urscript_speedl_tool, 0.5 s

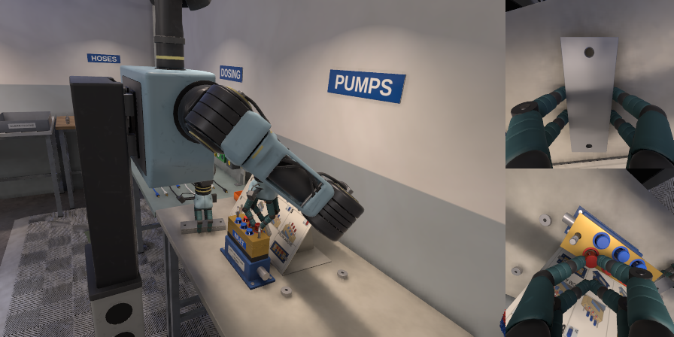R 49 446 822, 0 100 0, -90 0 44, 11, tips 18 -11 130, 19 16 131, -19 4 128, -19 -5 128. L -157 593 1042, 0 100 0, -28 0 96, 49, tips 18 32 130, 19 -33 131, -19 -33 131, -19 32 131. Base. Camera 1410, 2 32 95, 100 -5 0

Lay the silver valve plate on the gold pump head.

speedl(in_tool([0.000, 0.000, 0.000, 0.00, 0.00, 0.00]), a=5) # right
rq_move(255) # right
set_thumb([0.000, 0.000, 0.000]) # right
set_index([0.000, 0.000, 0.000]) # right
set_middle([0.000, 0.000, 0.000]) # right
set_ring([0.000, 0.000, 0.000]) # right
speedl(in_tool([0.000, 0.001, -0.051, 0.00, 0.00, 0.00]), a=5) # left
rq_move(178) # left
set_thumb([0.000, 0.000, 0.000]) # left
set_index([0.000, 0.000, 0.000]) # left
set_middle([0.000, 0.000, 0.000]) # left
set_ring([0.000, 0.000, 0.000]) # left
set_base([0.000, 0.000, 0.000])
